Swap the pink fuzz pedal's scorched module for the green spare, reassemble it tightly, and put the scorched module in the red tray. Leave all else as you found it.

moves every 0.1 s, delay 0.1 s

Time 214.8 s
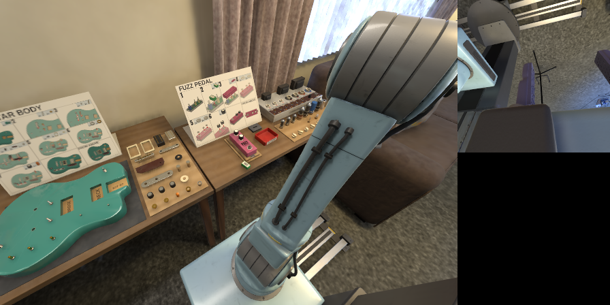C547 R591606358501600500585499553072e543519302

hold
R496501502
R489503506500500501500
R478506512
R466510518
R459511522499500500500
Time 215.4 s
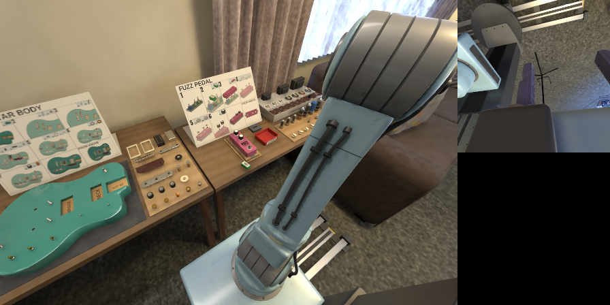C547 R584608362500600500585500553072e542519303

R456512524
R457513523
R456513524
R456512524
R455512524
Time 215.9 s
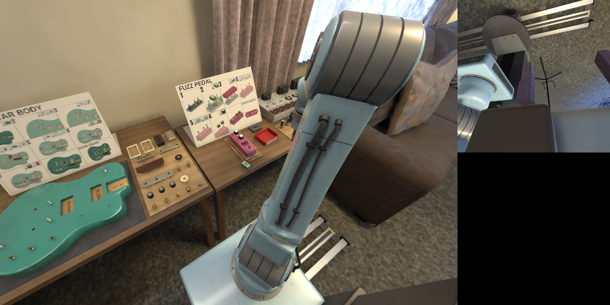C547 R560614376500600500585500553072e539520309

R456512523
R457512524
R456513524
R456512524
R456512524
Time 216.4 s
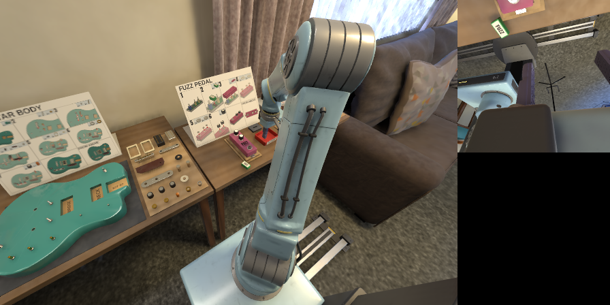C547 R536621389500600500585500553072e535524321

R456513524e490512527
R458513523e489513526
R458512523e486514526
R465509519e487513521
R477506512e491509514
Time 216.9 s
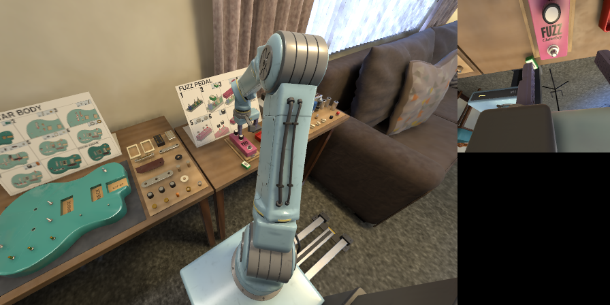C547 R512628402500600500585501553072e528531335

R488504507
R495502503
hold
hold
R501500501500500499461
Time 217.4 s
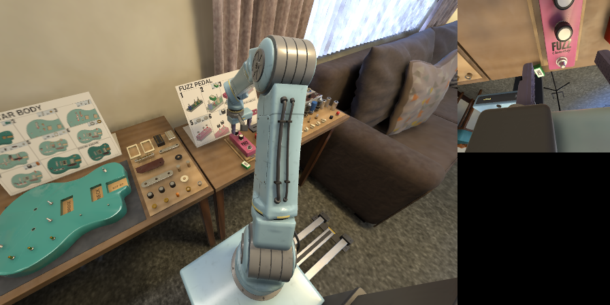C547 R507629405499600500585500553072e525533339

R504504504
R507509509500500500500
R511516514
R513520515
R509523510
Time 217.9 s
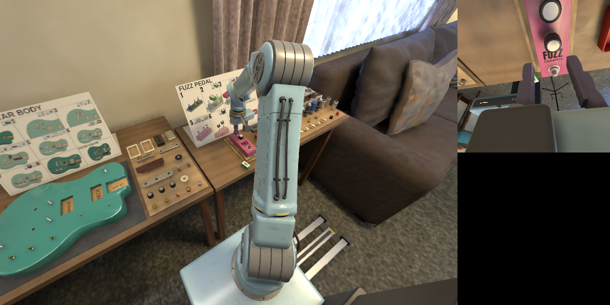C547 R511635409500600500585500553033e526536343

R503521504
R500517501
R500513500
R502507500
R502502502
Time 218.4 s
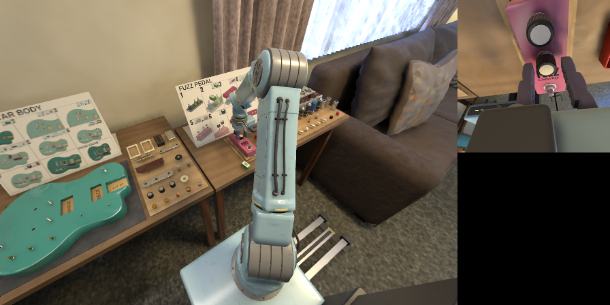C547 R513644411500600500585500553033e527541349

R502500502
hold
hold
R500500500500500500482
hold
hold
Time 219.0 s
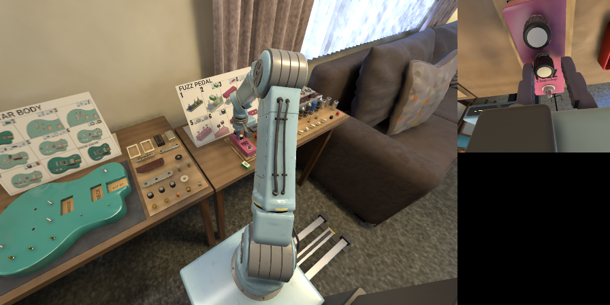C547 R513644412500600500585500553032e528542350

hold
hold
hold
hold
hold
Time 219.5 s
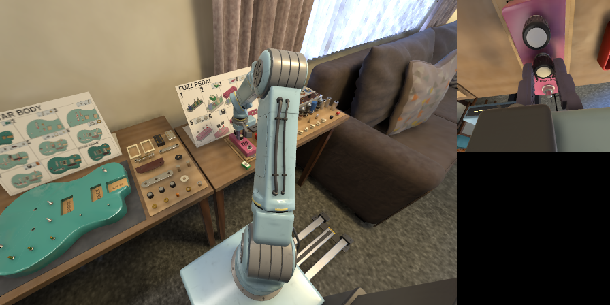C547 R513644412500600500585500553024e528542350

R500495500
R500490499
R500483499
R497483498
R488493493
R477509487
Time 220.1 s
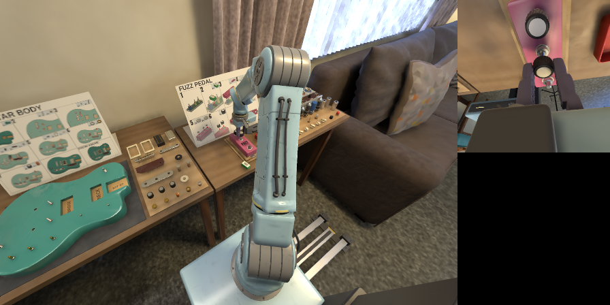C547 R513638411500600500585500553024e527539347

R470524483
R468532480
R471535483
R478534487
R487526492
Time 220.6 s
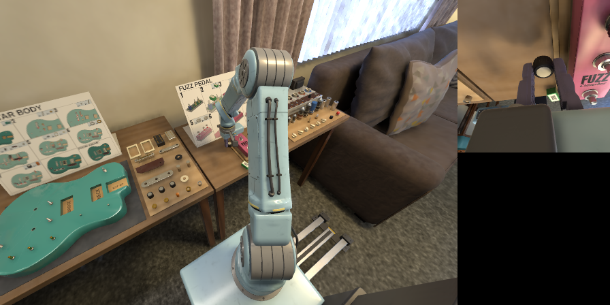C547 R498651403500600500585500553024e519541350

R496514497
R500507499
hold
hold
R500500500
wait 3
R500500500500500500510
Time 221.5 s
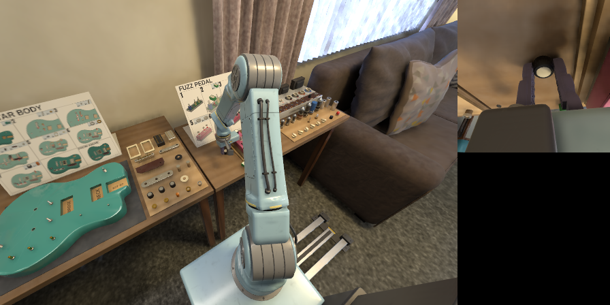C547 R494658401500600500585500553024e515545353

R500500500500500500508
hold
hold
R500498500
R499493500
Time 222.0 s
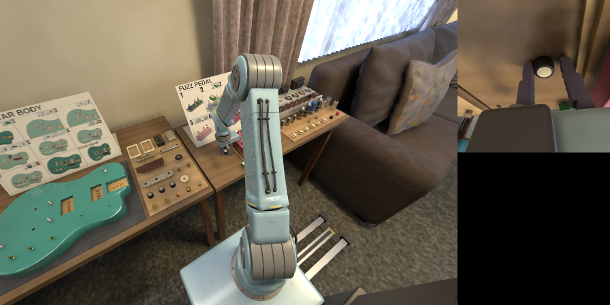C547 R494659401500600500585500553032e515545353

R499486501
R501477504
R506471510
R513469519
R518470527
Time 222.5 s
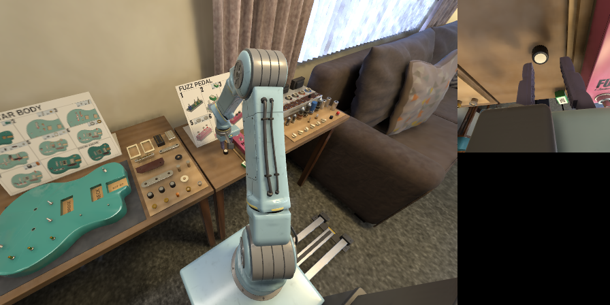C547 R495649403500600500585500553032e517541349

R520473531
R520480531
R517490527
R512501518
R505513508
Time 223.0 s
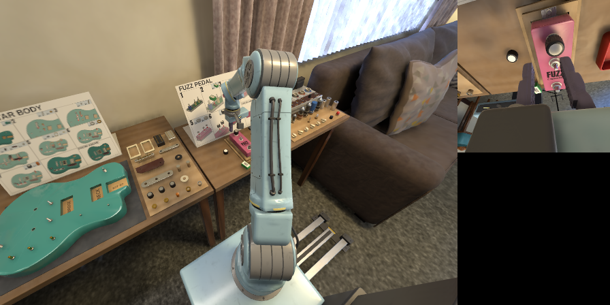C547 R506636418500600500585500553032e523542351

R501519502
R500518500
R501511500
R502505501
R502501502
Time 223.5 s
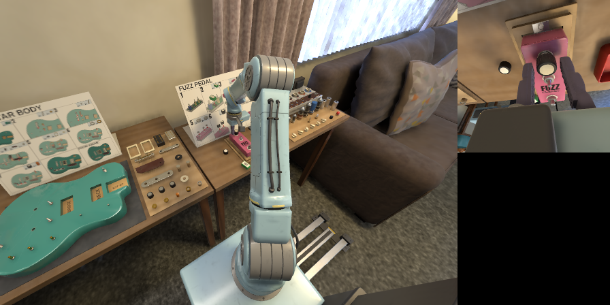C547 R507644420500600500585500553032e523547355

hold
R501500500
R501500500500500500484
hold
R500500500
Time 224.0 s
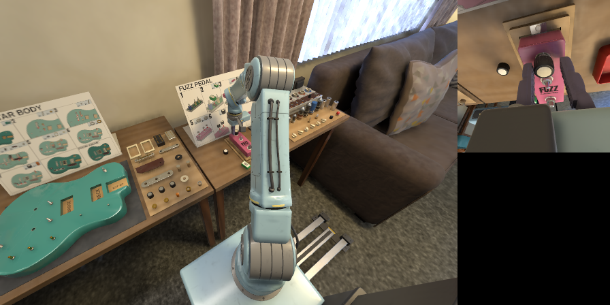C547 R508644421500600500585500553029e524547355

hold
hold
hold
hold
hold
R500495500
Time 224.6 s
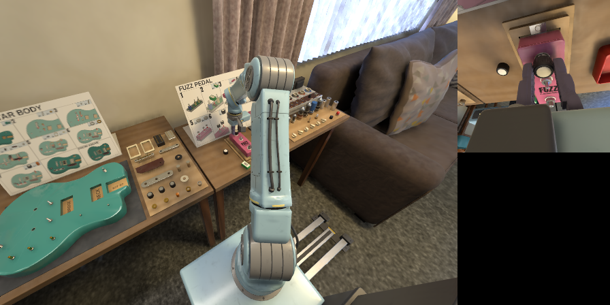C547 R508644421500600500585500553024e524547355

R500490500
R499481499
R497482498
R487493492
R477508486
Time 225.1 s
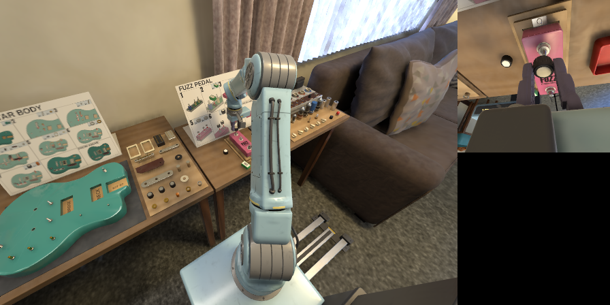C547 R507637420500600500585500553024e523544353

R469523481
R468532480
R472537482
R479536487
R489526493
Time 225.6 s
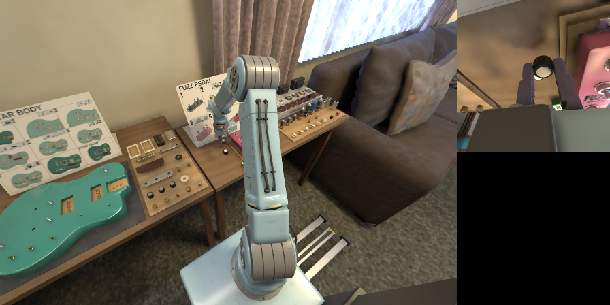C547 R491653410500600500585500553024e515546354

R496515497
R500507499
R500502500
hold
hold
R500501500500499500510
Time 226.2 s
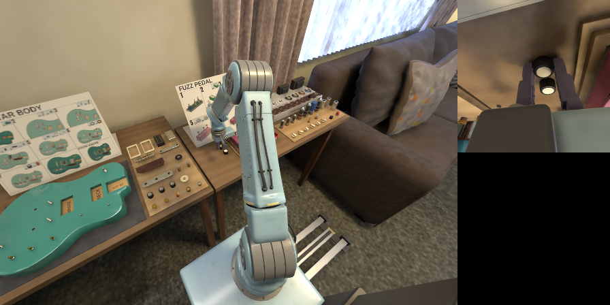C547 R489659409500600500585500553024e512549357

R500501500500499500508
R500500500500500500500
hold
R500496500
R499489500
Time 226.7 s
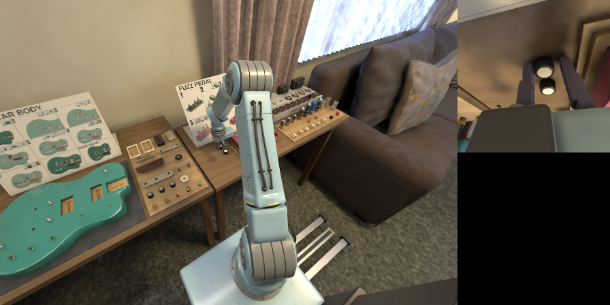C547 R489659409500600500584500554032e512549357

R500483500500506500500
R503481502500517500500
R508481505500530500500e500492492
R512483508500543500500
R515486509500551499493
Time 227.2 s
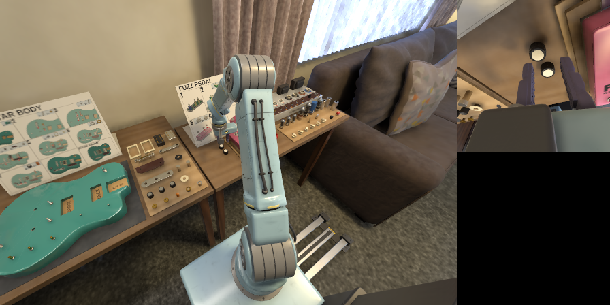C547 R491649410500600500598500522032e512545353

R514487509499552499500
R514488510500553500500
R515490510500553500500
R514490509500552500500
R515491509499553499500
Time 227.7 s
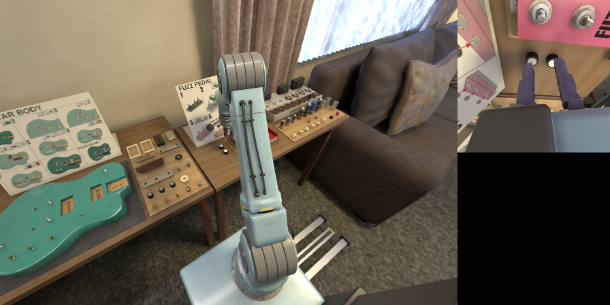C547 R499642416500600500571500429025e507543350

R515492510499553499500
R514493510500552500500
R515493509500553500500e493504502
R515494509500552500500
R514497510500551499500
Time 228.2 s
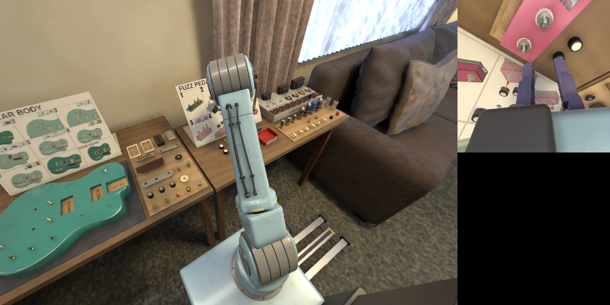C547 R508638421500600500477500403025e501545350

R512500508500546499500
R510506506500535500500
R506515503500519500500
R502519501500507500500
R500518500
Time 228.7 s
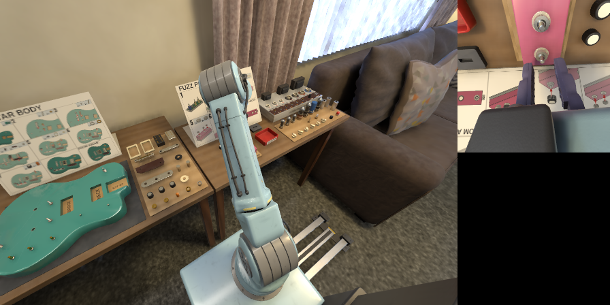C547 R513640424500600500425500434025e496550354

R500512499
R498506498
R498501498500500500475
hold
hold
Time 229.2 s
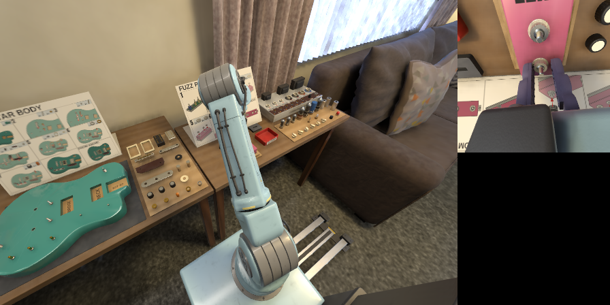C547 R512646423500600500424500436017e495553356

hold
hold
hold
hold
hold
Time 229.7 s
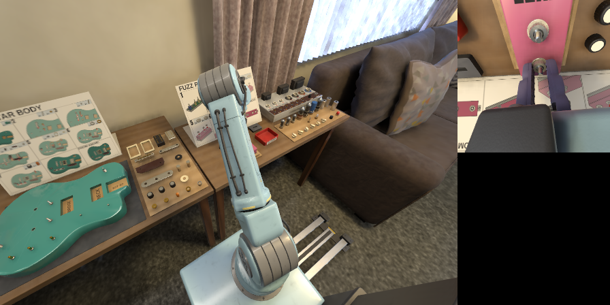C547 R512646423500600500424500436015e495552355

hold
R500499501500487500500
R499499501500473500500
R498500501500458501500
R497499501500447501500
R496499500500442501500
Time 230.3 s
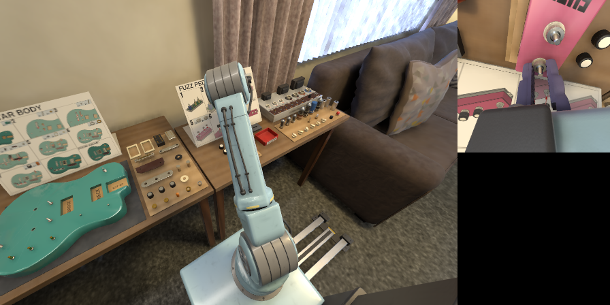C547 R511646424500600500462500407015e499551356

R496499499500441501500
R496499498500441500500
R496499497500442500500e522496501
R497499496500442501500
R497499495499441501500
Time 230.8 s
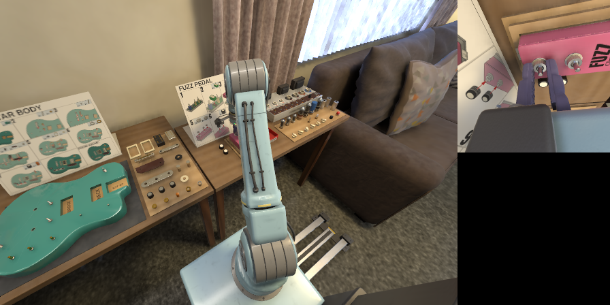C547 R509646424500600501567500426015e510549356

R498499494500442500500
R499499494500441500500
R500499493499442500500
R502499493499442500500
R503499494499443501500
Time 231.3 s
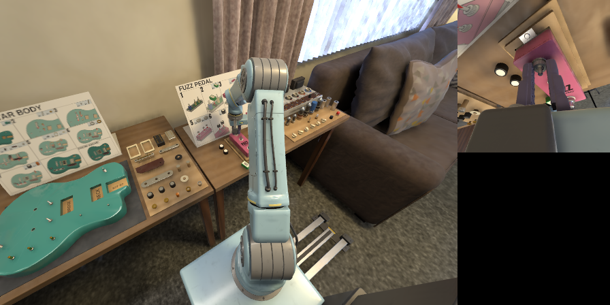C547 R509646422500600501596500528015e521548356

R504499494499444501500
R504499495500446500500
R505499496500446500500
R505499497500446500500
R506499498500446500500
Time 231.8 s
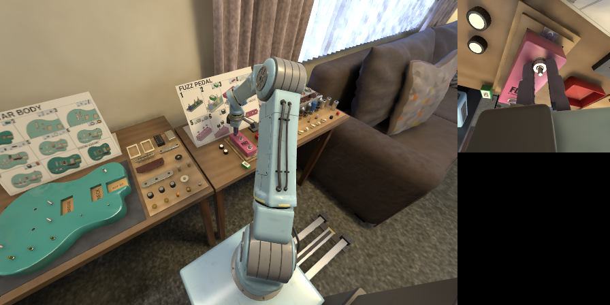C547 R510646420500600500521500598015e531549356

R506499499500447501500e522506502
R505499500500448501500e522507502
R505499501500452500500
R504499501500461500500
R503499501500474500510
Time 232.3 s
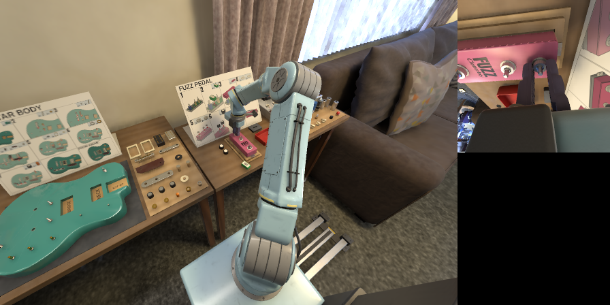C547 R512646420500600500432500574015e541552358

R502499500500488500508
hold
R500500500
R500500499500506500500
R501500497500517500500
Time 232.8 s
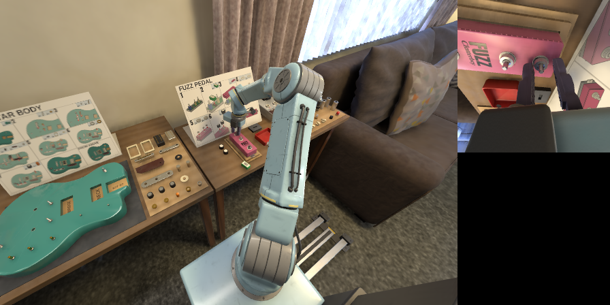C547 R512646421500600500422500562023e543553358

R500500496499531500500
R498500496499544499500
R495500498500550499500
R494500499500552499500
R495501500500553500500
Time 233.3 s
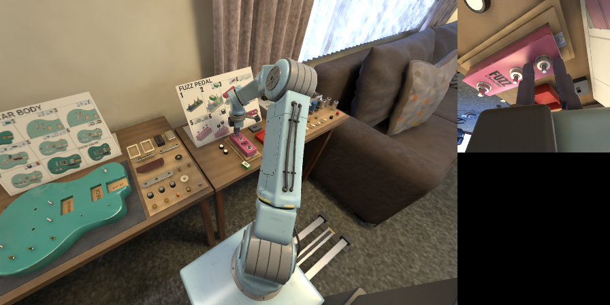C547 R511646419500600500473500596023e537550356

R495500501500554499500e484496499
R495499501500555499500
R495500503500556499500
R496500504500556499500
R497500505500556500500
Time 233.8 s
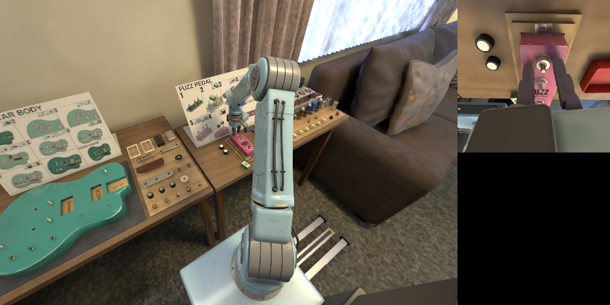C547 R508646420500600500577500563023e527548356

R498500505500557500500
R500500506499557499500
R500500506499557499500
R502501505500557500500
R503501504500558499500
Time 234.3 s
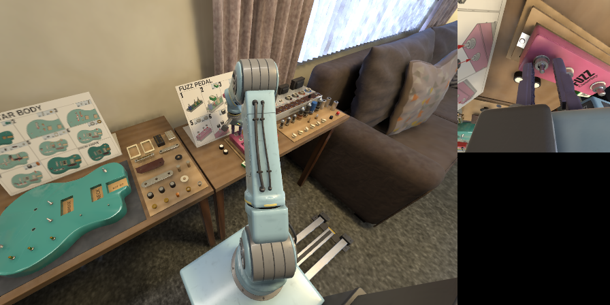C547 R508646423500600500591500460023e516548356

R504500504499558499500e484504501
R504500504500558500500
R506500502500558500500
R505500500500558499500
R506500499499559499500
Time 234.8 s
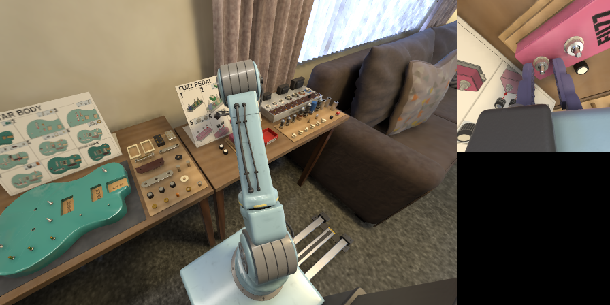C547 R511646425500600500503500400023e506550356

R505501498500557500500
R504501498500549500500
R500500496500536500477
R500500497500521500500
hold
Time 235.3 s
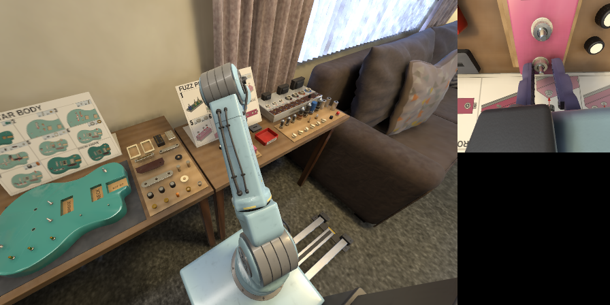C547 R512646423500600500425500434018e496552356

hold
hold
hold
hold
hold
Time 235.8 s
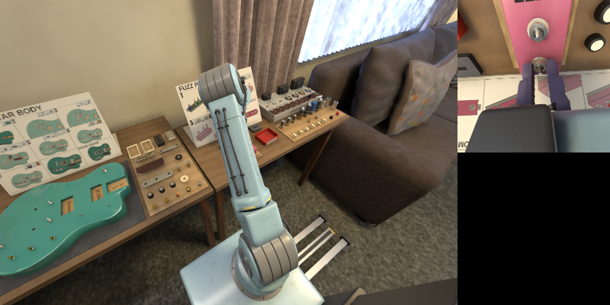C547 R512646423500600500424500435015e496552355

R500500500500488500500
R499500501500473500500
R498500501500458500500
R497500501500448500500
R496500500500442500500e524494501
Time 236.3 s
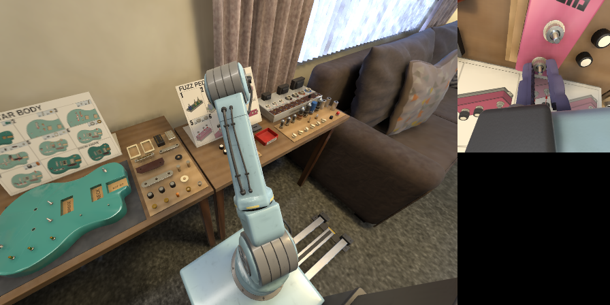C547 R511646424500600500462500408015e499551356

R496500499500440501500e524495501
R496500498500441501500e521496501
R496500497500442500500
R497500496500441500500
R498500495500441501500
